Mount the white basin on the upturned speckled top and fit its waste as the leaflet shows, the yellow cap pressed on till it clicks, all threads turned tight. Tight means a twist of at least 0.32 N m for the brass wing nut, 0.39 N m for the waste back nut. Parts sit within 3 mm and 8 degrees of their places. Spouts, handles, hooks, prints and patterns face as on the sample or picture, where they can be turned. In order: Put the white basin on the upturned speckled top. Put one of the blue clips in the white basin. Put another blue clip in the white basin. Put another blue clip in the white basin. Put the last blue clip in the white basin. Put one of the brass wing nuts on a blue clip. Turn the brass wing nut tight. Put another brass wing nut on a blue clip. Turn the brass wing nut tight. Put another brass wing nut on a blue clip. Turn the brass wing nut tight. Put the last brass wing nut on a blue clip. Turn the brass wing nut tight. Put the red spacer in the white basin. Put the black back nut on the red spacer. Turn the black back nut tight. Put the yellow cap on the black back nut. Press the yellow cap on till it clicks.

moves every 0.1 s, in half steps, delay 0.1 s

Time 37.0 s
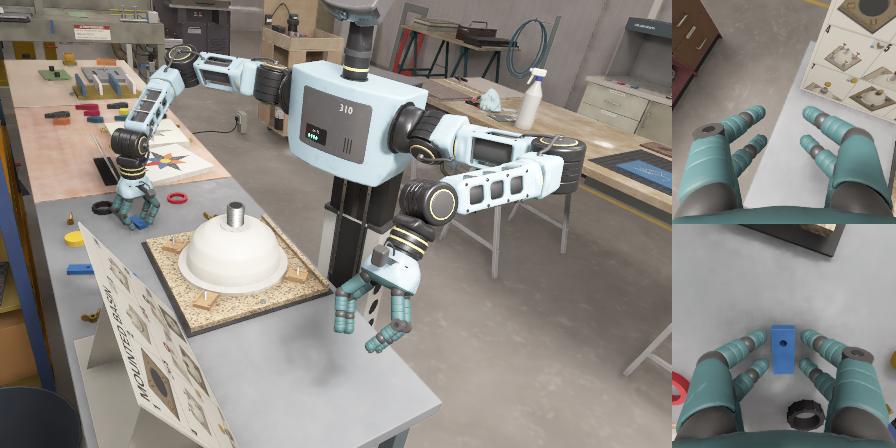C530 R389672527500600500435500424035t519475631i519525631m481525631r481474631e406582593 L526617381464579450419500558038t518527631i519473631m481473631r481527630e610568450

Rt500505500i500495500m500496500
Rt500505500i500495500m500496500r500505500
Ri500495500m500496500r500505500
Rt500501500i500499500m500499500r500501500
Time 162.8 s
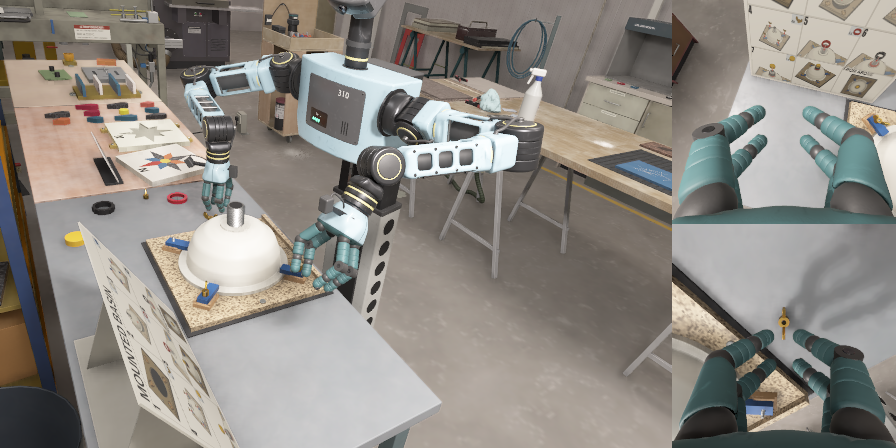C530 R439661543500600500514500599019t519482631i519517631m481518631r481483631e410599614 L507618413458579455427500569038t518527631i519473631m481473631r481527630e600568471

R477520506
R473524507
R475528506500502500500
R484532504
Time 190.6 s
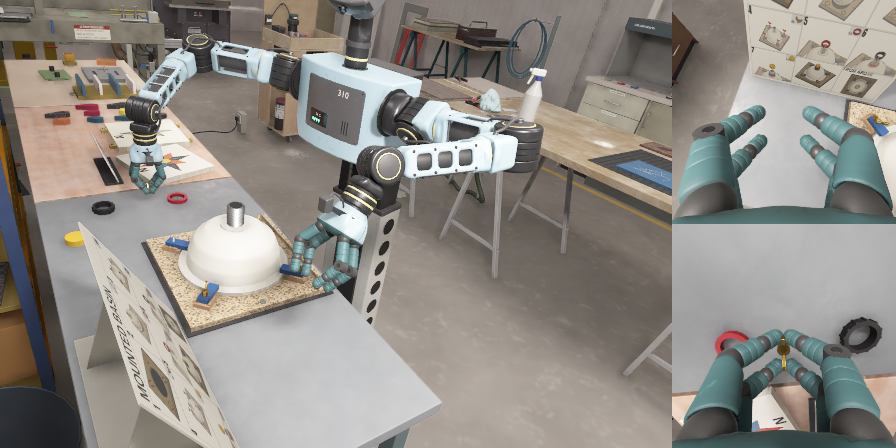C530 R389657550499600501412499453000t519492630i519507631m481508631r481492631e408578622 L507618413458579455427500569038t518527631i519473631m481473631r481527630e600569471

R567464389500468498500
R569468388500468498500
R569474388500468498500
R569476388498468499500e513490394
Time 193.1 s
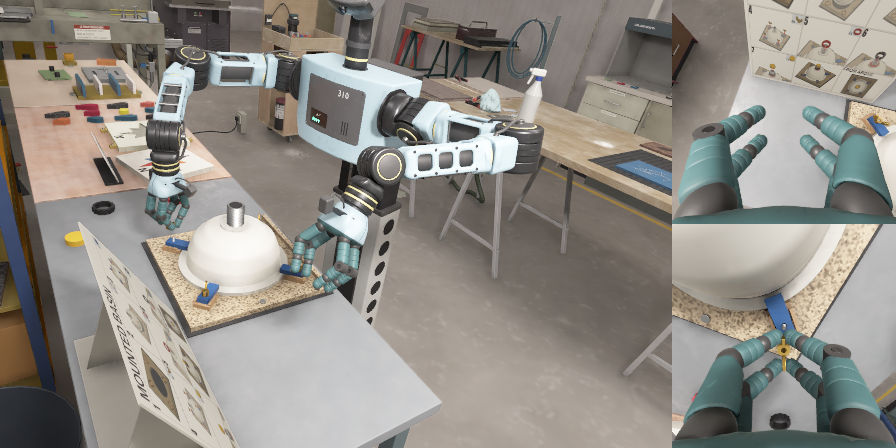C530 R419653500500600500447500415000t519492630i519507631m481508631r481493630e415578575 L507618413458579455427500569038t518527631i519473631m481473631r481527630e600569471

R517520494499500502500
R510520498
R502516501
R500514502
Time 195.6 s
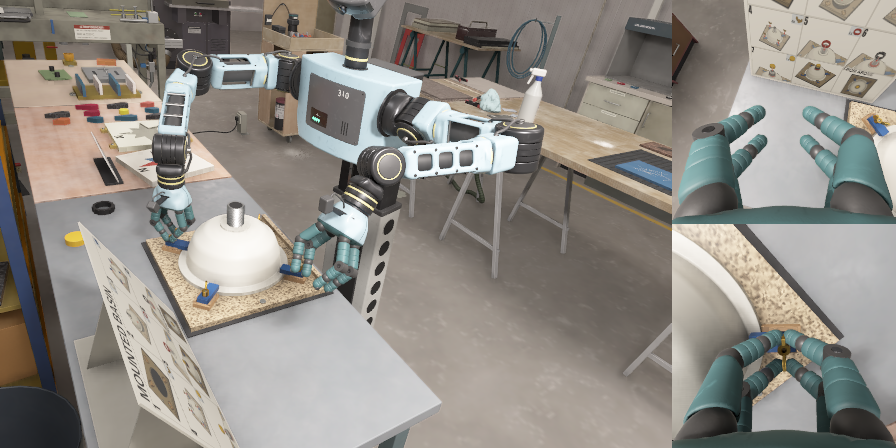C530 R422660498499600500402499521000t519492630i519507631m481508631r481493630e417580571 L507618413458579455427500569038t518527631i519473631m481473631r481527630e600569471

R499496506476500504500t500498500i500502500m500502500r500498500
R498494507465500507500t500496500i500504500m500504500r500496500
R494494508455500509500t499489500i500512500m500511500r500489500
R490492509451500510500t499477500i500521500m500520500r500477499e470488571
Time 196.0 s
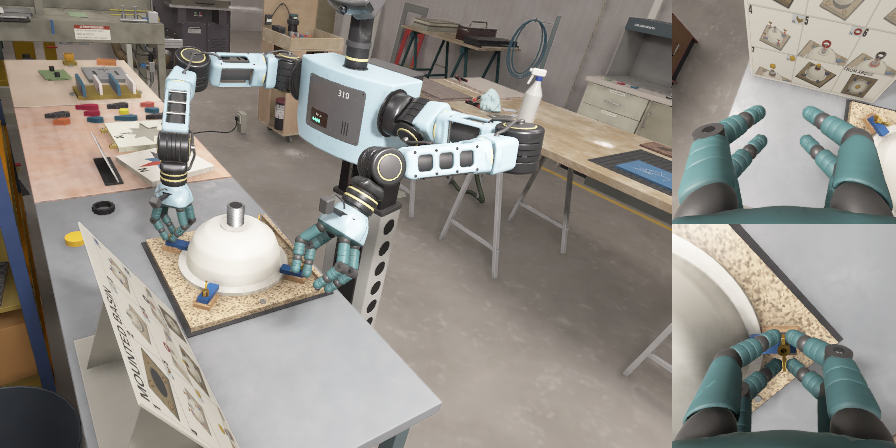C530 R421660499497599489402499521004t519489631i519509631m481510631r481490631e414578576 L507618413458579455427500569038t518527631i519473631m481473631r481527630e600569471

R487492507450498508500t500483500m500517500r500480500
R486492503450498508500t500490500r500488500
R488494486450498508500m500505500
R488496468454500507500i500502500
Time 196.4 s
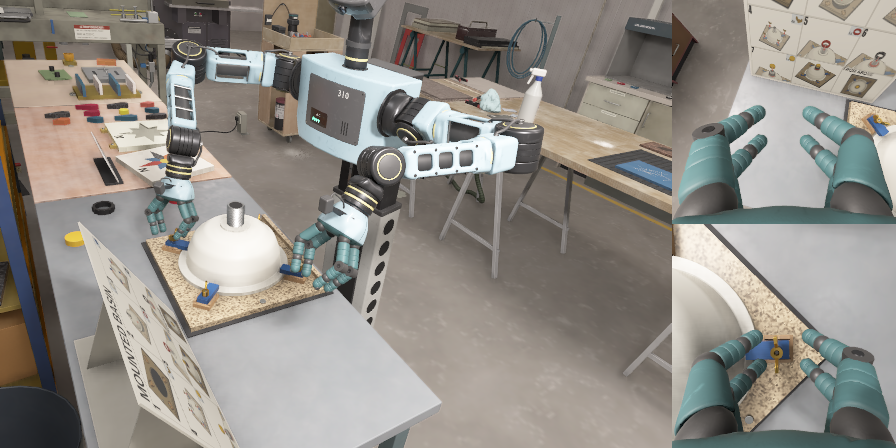C530 R419658499491592463402499521042t519470631i519528631m481528631r481471631e410577588 L507618413458579455427500569038t518527631i519473631m481473631r481527630e600569471

R475498459466500504500
R458500461
R443500479
R442498500
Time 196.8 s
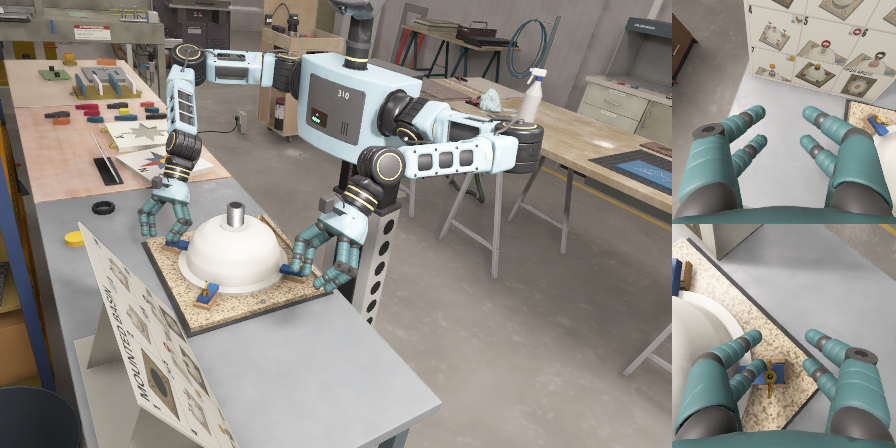C530 R415658492488582445402500521044t519470631i519530631m481529631r481470631e409580591 L507618413458579455427500569038t518527631i519473631m481473631r481527630e600569471

R453496528e494494524
R471496548r500502500e491492539
R497498563r500503500e493490547
R522500565e492498551
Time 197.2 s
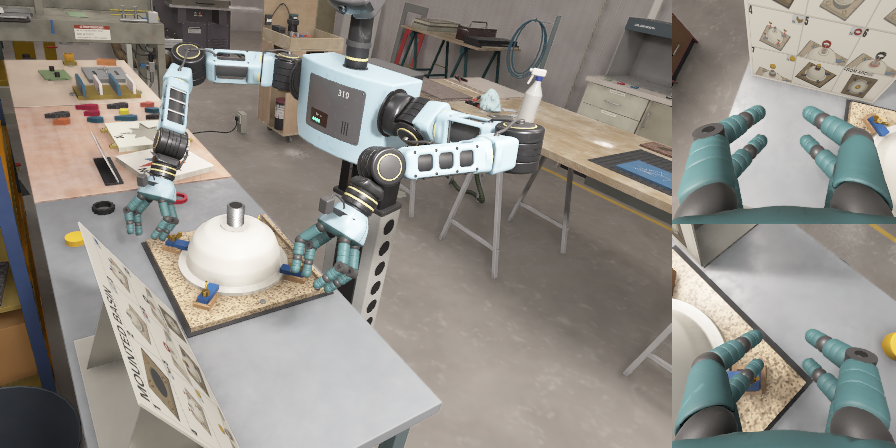C530 R407657494488582444402501521044t519470631i519530631m481529631r481468631e408580595 L507618413458579455427500569038t518527631i519473631m481473631r481527630e600568471

R546502553r500504500e495504538
R560500535e498506517
R561500506
R553500481r500498500
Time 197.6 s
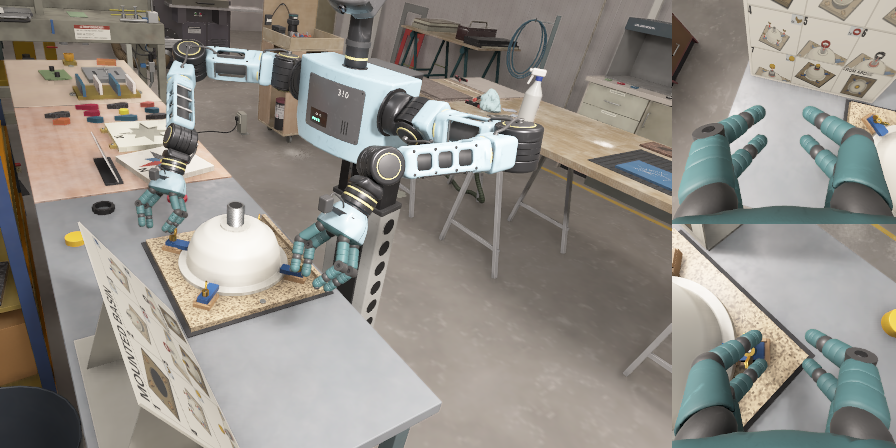C530 R412658503488582444402500521044t519470631i519530631m481529631r481473631e407580602 L507617413458579455427500569038t518527631i519473631m481473631r481527630e600569471

R533502457
R509502444r500496500
R480502443r500494501
R459500450
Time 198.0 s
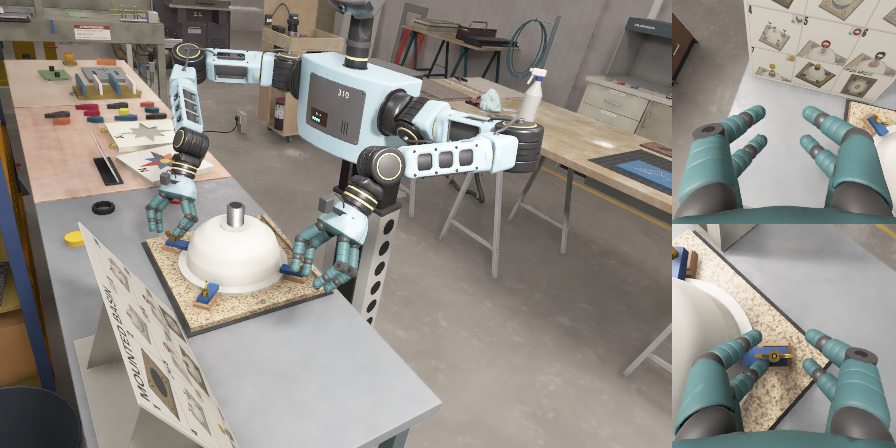C530 R419658498488582444402500521044t519470631i519530631m481529631r481474631e408581596 L507617413458579455427500569038t518527631i519473631m481473631r481527630e600568471

R443498469
R438498492r500499500
R449496521
R466496545r500502499
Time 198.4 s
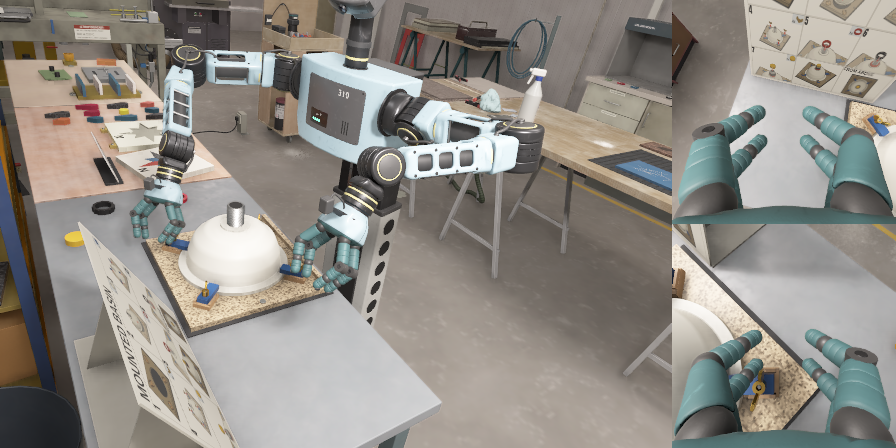C530 R411658491489582444402501521044t519470631i519530631m481529631r481467632e409581591 L507618413458579455427500569038t518527631i519473631m481473631r481527630e600569471

R492496560r500503499e490490550
R516498566r500505499
R540500556r500505500
R556502542r500504500
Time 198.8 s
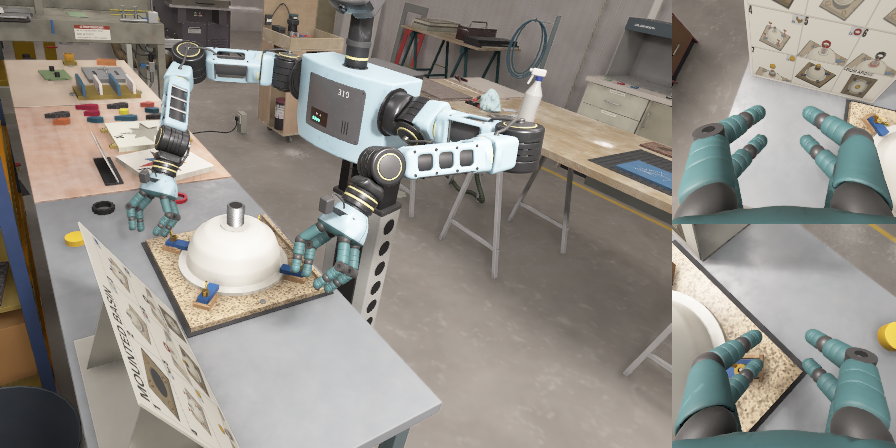C530 R408657498488582443402501521044t519470631i519530631m481529631r481468631e407580599 L507618413458579455427500569038t518527631i519473631m481473631r481527630e600568471

R561502514
R555502489
R538502462r500498501
R516502447r500496501
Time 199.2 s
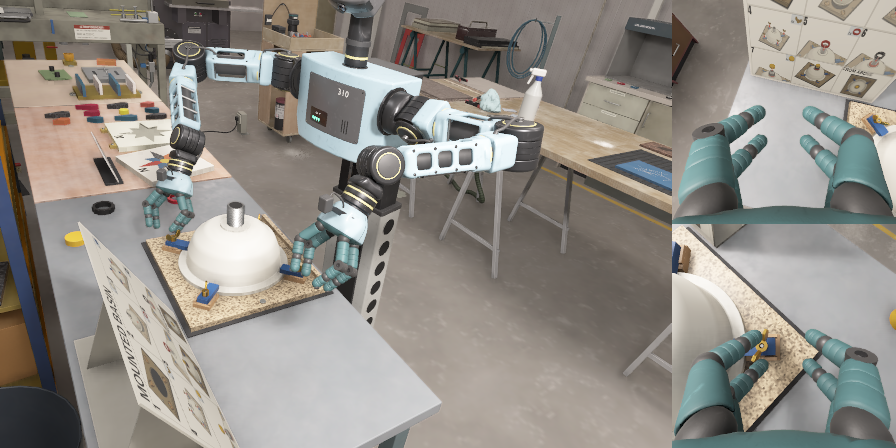C530 R416658502488582444402500521044t519470631i519530631m481529631r481474630e407581601 L507617414458579455427500569038t518527631i519473631m481473631r481527630e600568471

R488500441r500495501
R464500447r500495501e510496448
R446500464r500496501
R439498486r500498500
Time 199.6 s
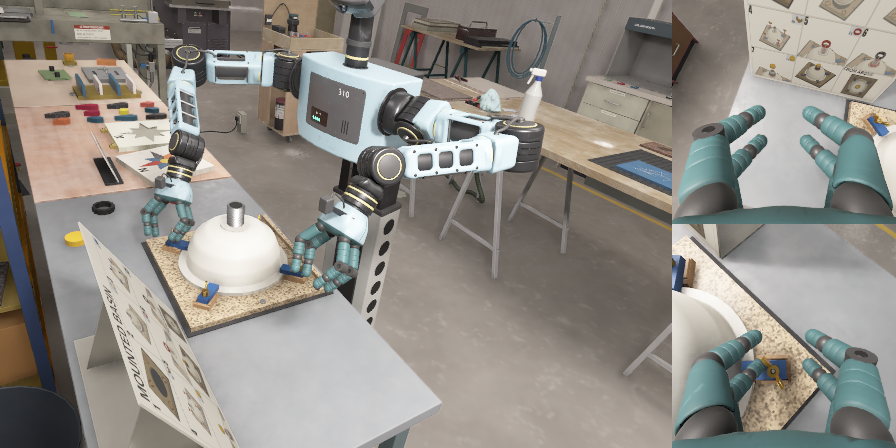C530 R416658493488582444402501521044t519470631i519530631m481529631r481470631e408581593 L507618413458579455427500569038t518527631i519473631m481473631r481527630e600568471

R446496513
R460496539r500502499
R485496557r500504499
R510498566
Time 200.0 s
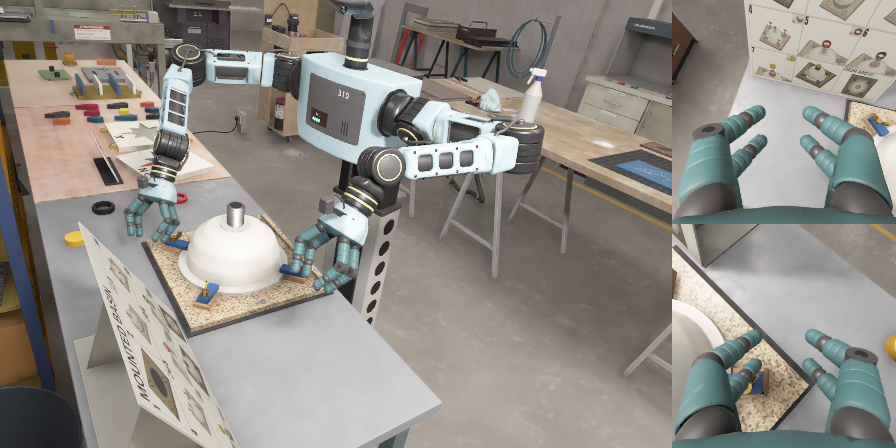C530 R408658493488582444402501521044t519470631i519530631m481529631r481466632e408580593 L507618413458579455427500569038t518527631i519473631m481473631r481527630e600569471

R534500555r500505500
R549502541r500504500
R543502523r500503500
hold
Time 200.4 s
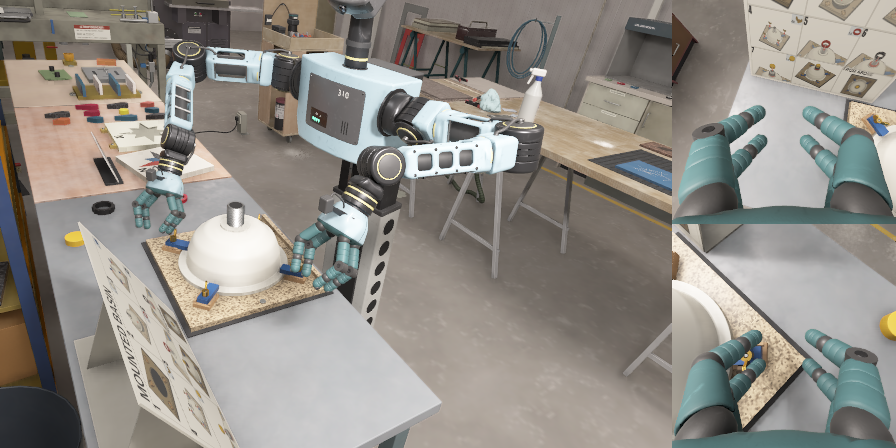C530 R411658502488582443402500521044t519470631i519530631m481529631r481472631e407580602 L507617413458579455427500569038t518527631i519473631m481473631r481527630e600569471

Rr500499500
Rr500498500
Rr500497501
Rr500496501
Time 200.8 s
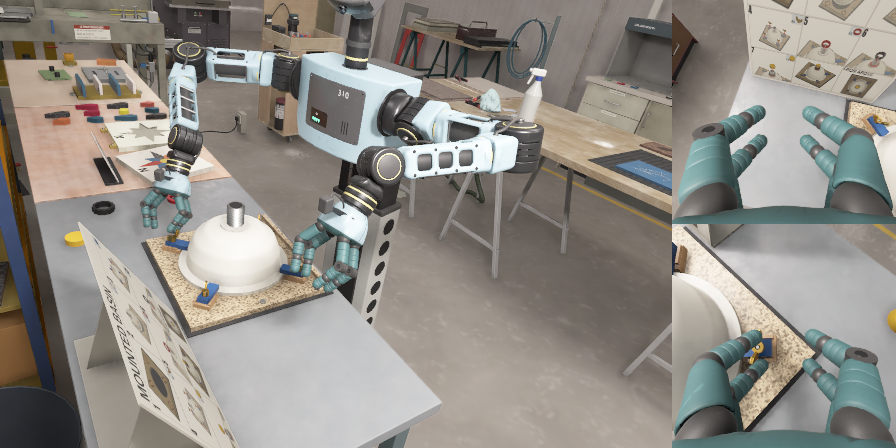C530 R414658503488582444402500521044t519470631i519530631m481529631r481474631e407581602 L507618413458579455427500569038t518527631i519473631m481473631r481527630e600569471

Rr500495501
hold
R502500501r500495500
hold
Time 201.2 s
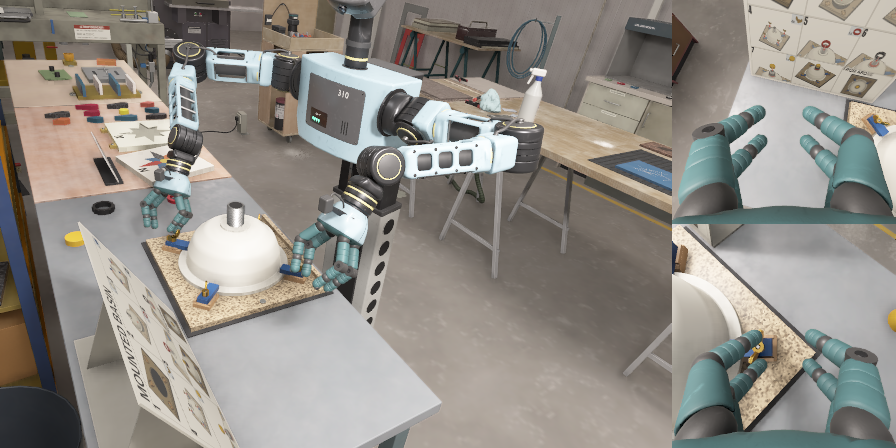C530 R414658503488582444402500521044t519470631i519530631m481529631r481472631e407581602 L507618413458579455427500569038t518527631i519473631m481473631r481527630e600569471

Rr500496500
hold
hold
hold
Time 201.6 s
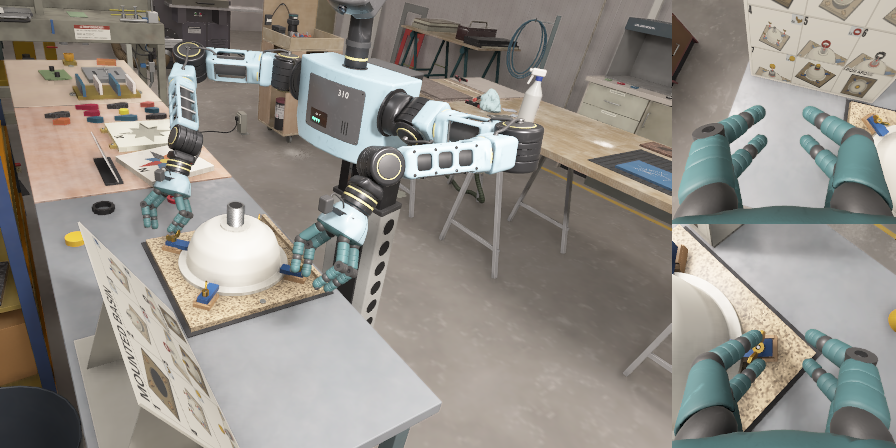C530 R414658503488582444402500521044t519470631i519530631m481529631r481470631e407581602 L507618413458579455427500569038t518527631i519473631m481473631r481527630e600569471

R519500495
R534500488
R536500471e505500460
R522500454
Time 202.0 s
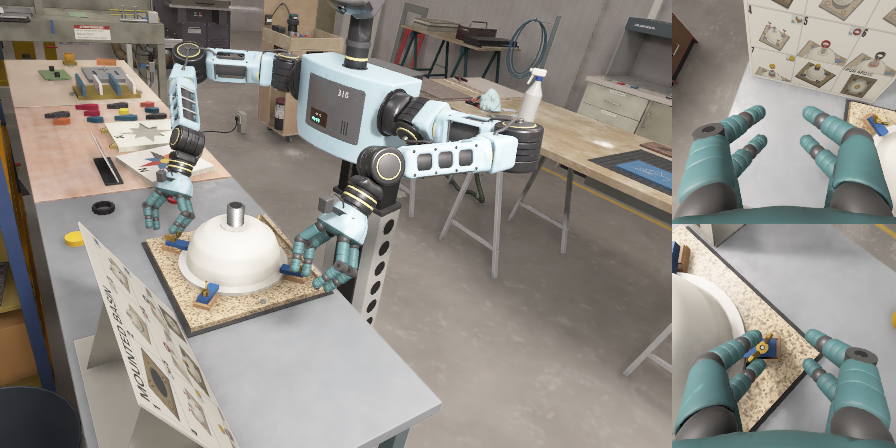C530 R416658502488582444402500521044t519470631i519530631m481529631r481470631e407581601 L507617413458579455427500569038t518527631i519473631m481473631r481527630e600569471

R494502444
R470502444
R449500459
R439498480
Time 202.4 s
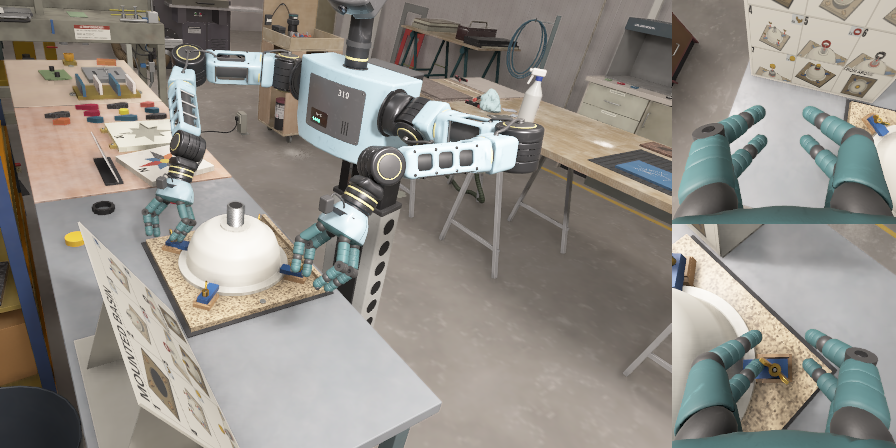C530 R417659494488582444402500521044t519470631i519530631m481529631r481468631e408581593 L507618413458579455427500569038t518527631i519473631m481473631r481527630e600569471

R445496509r500502500
R455496534r500503500
R480496554r500504500
R503498563r500505500
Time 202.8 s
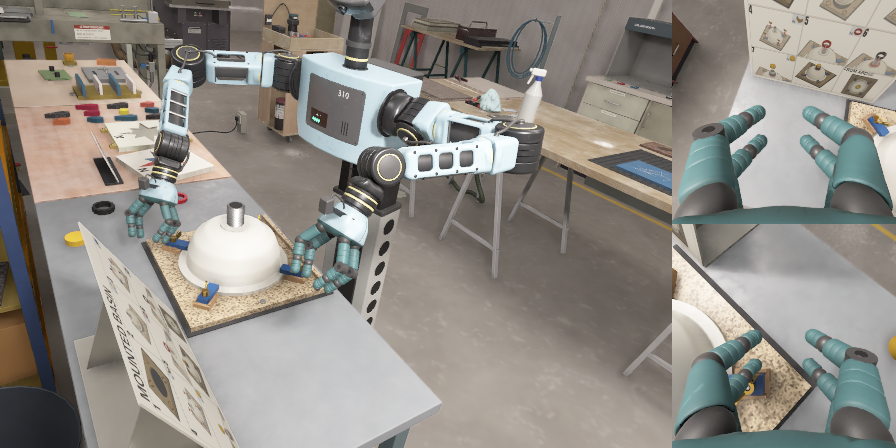C530 R408658492488582444402501521044t519470631i519530631m481529631r481466631e408581593 L507618413458579455427500569038t518527631i519473631m481473631r481527630e600569471

R529500559r500506500e492496543
R542500547r500506500e497492530
R538490528506498501500e499488506
R525478510514498499500e502478489 Le496492499
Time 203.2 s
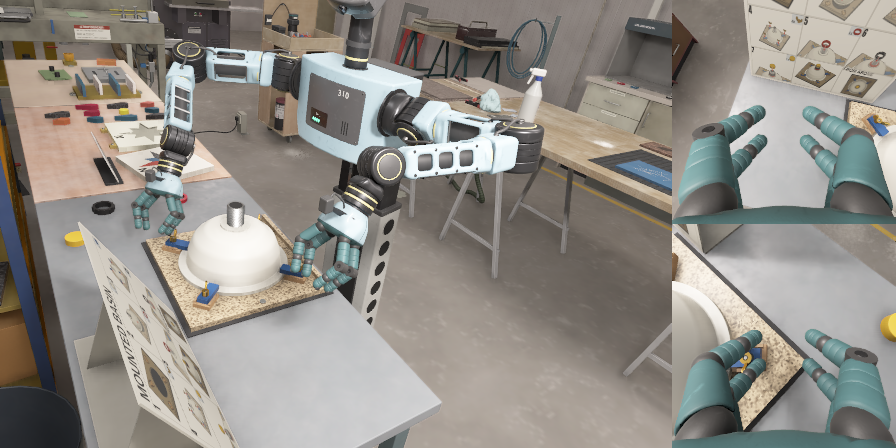C530 R411658501488582443402501521044t519470631i519530631m481529631r481472631e407580601 L507618413458579455427500569038t518527631i519473631m481473631r481527630e600569471

R514468499526500496500r500499500e506464466
R514466490535500493500r500498500e511460444
R525474486543500491500r500497500
R537486483547500491500r500497500
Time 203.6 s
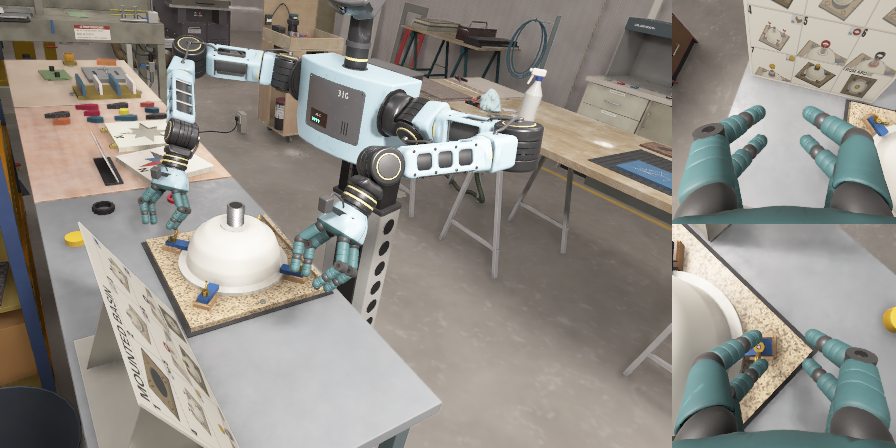C530 R414654502489588453402500521044t519470631i519530631m481529631r481473631e408575597 L507618413458579455427500569038t518527631i519473631m481473631r481527630e600568471

R543498481549500490500
R539508482549500490500
R528520487549500490500
R517530492545500491500
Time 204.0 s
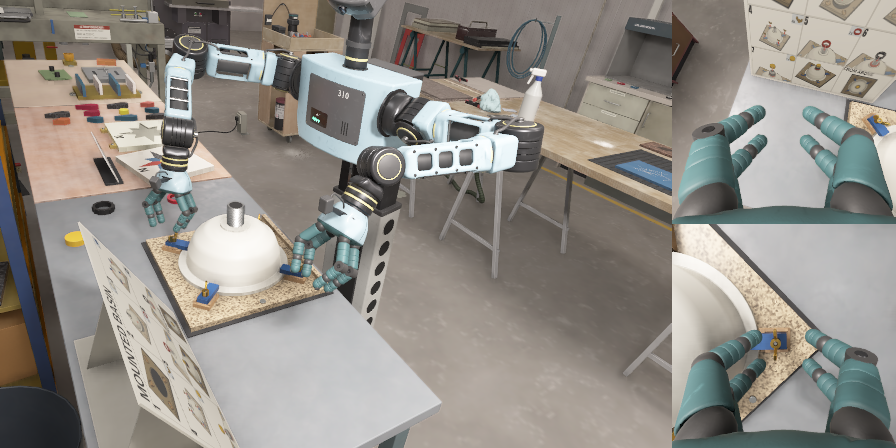C530 R420654499495598479402499521044t519470631i519530631m481529631r481471631e412573582 L507618413458579455427500569038t518527631i519473631m481473631r481527630e600568471

R508534498531506492500
R504532501517512496500
R501522504506512499500
hold
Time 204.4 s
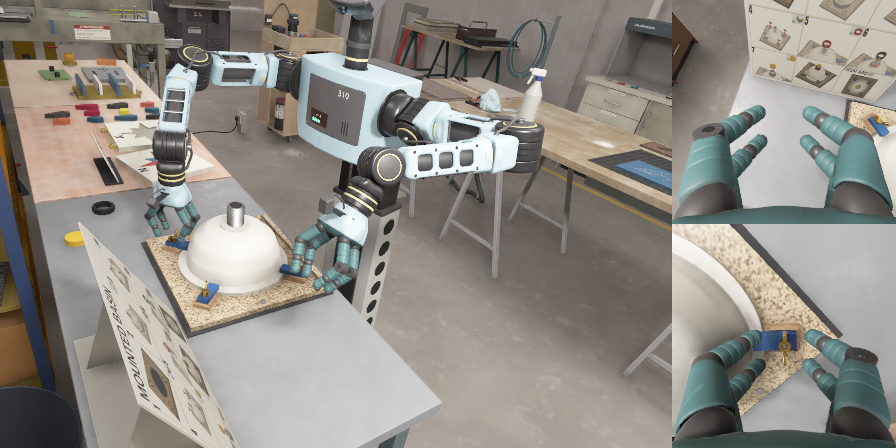C530 R422659498499600499403500524044t519470631i519530631m481529631r481471631e417577571 L507618413458579455427500569038t518527631i519473631m481473631r481527630e600568471

hold
hold
hold
hold
hold
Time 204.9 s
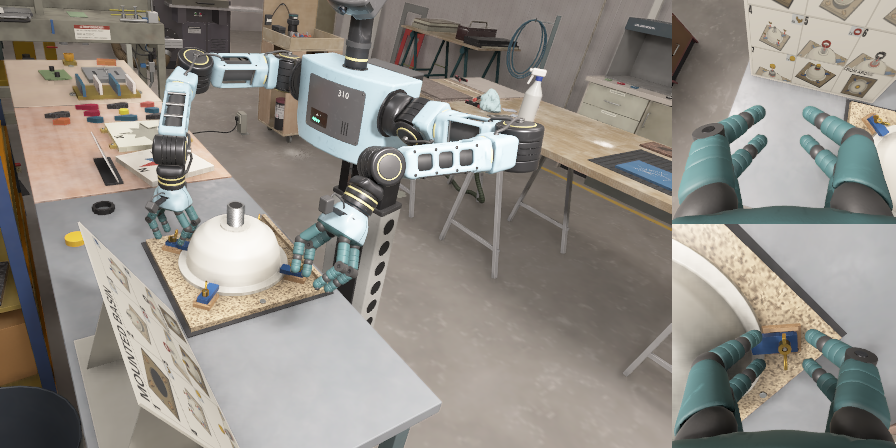C530 R422660498499600500404499527044t519470631i519530631m481529631r481471631e418578570 L507618413458579455427500569038t518527631i519473631m481473631r481527630e600568471

R499498502
hold
R499498502
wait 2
R499500504500502500500t500505500i500494500m500495500r500505500
R499500504500504500500
R499500504500502500500t500505500m500495500r500505500
R499500504500498500500t500505500i500494500m500495500r500505500
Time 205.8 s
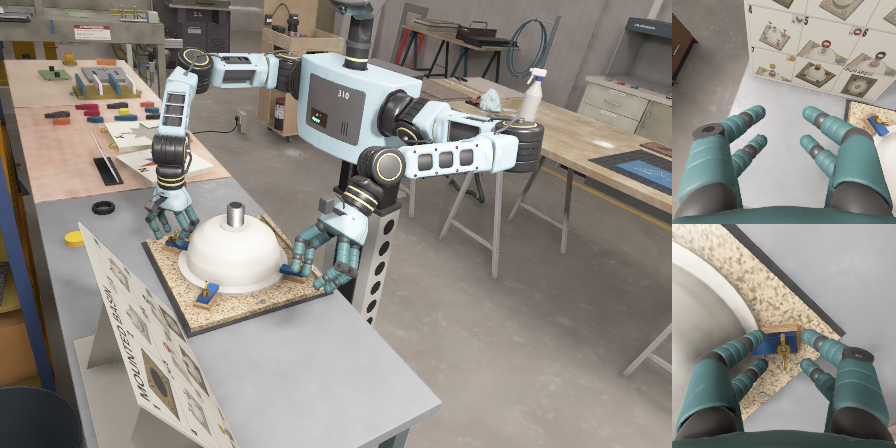C530 R421660499499600500404499528036t519474631i519526631m481526631r481474631e418578570 L507618413458579455427500569038t518527631i519473631m481473631r481527630e600568471

R501500504498494500500t500505500i500494500m500495500r500505500
R501498504498494500500t500505500i500494500m500495500r500505500
Rt500505500i500494500m500495500r500505500
R499498504500498500500t500505500i500494500m500495500r500505500
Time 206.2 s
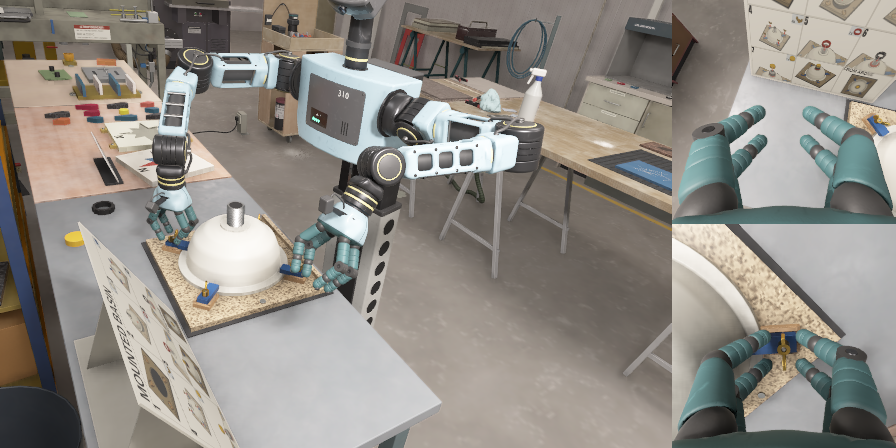C530 R422661499499600500403499525024t519479631i519519631m481520631r481479631e417578571 L507618413458579455427500569038t518527631i519473631m481473631r481527630e600568471

Rt500505500i500494500m500495500r500505500
Rt500505500i500494500m500495500r500505500
Rt500505500i500494500m500495500r500505500
Rt500505500i500494500m500495500r500505500
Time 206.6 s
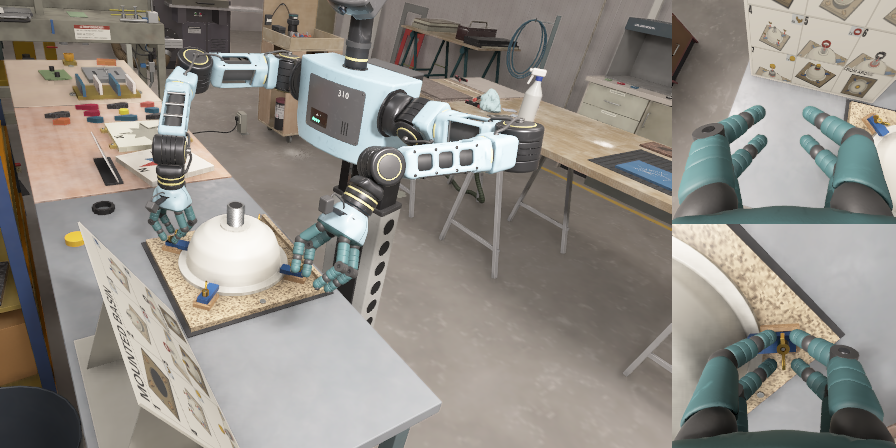C530 R421660499499600500403499525012t519485631i519513631m481515631r481485631e417578571 L507618413458579455427500569038t518527631i519473631m481473631r481527630e600568471

Rt500505500i500494500m500495500r500505500
Rt500505500i500494500m500495500r500505500
Rt500505500m500495500r500505500
R500500502500506500500t500499500i500499499m500495500r500505500
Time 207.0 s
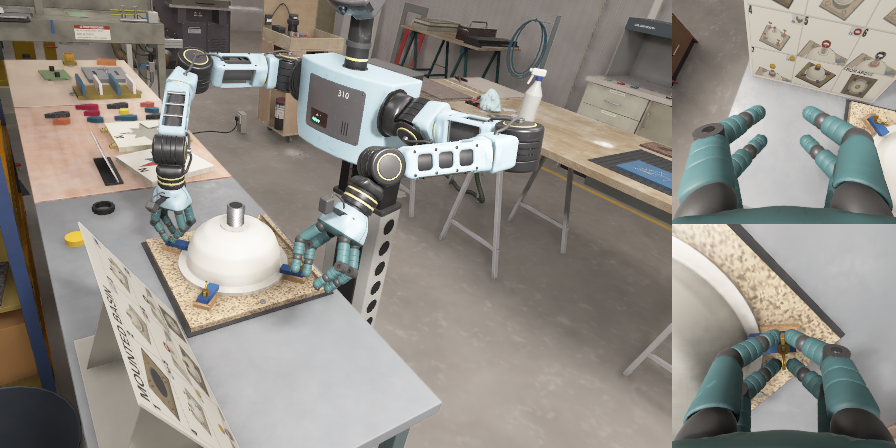C530 R421660499499600500403499525002t519490631i519508632m481510631r481490631e417578571 L507618413458579455427500569038t518527631i519473631m481473631r481527630e600568471

R500500502500524500500t500502499i500496498m500499499r500501499
R500500502500548500500t500513494i500479489m500482491r500518491
R500500502498578500500t500525486i500465476m500467477r500532478
R500498502498600500500t500531479i500458463m500459465r500540466
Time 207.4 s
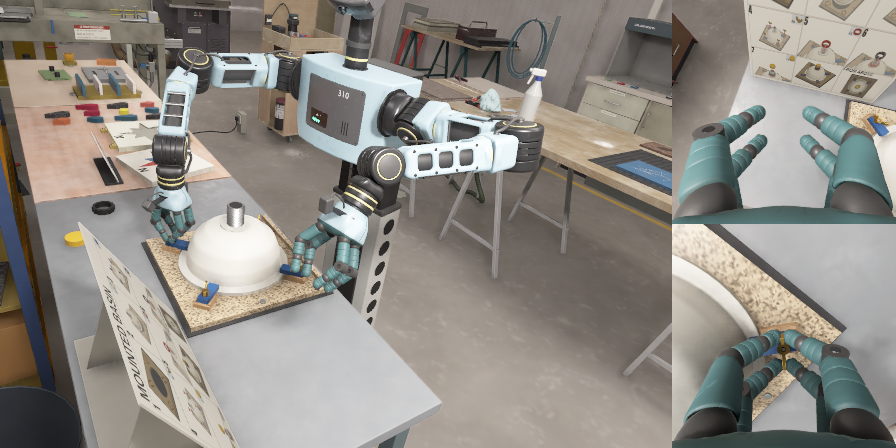C530 R421661499499600500408499540000t519491631i519506631m481508631r481493631e418578571 L507618413458579455427500569038t518527631i519473631m481473631r481527630e600568471

R500498502498616500500i500459464
R499498502498622500500t500529480m500461466e505488495
R499498502498624500500r500538467
R499498502498626500500
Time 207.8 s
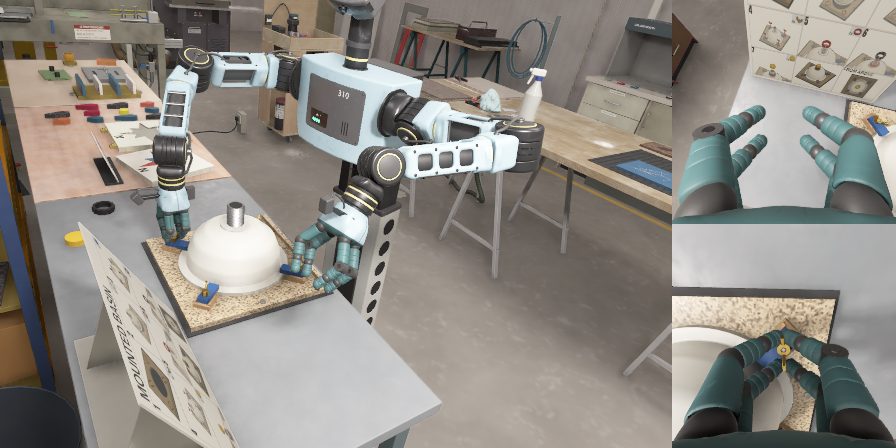C530 R422661499499600500451500587000t518492630i519505631m481507630r481494630e418577570 L507618413458579455427500569038t518527631i519473631m481473631r481527630e600568471

R499498502498626500500
R499498502498626499500
R499496502498620499500
R499496502498612500500
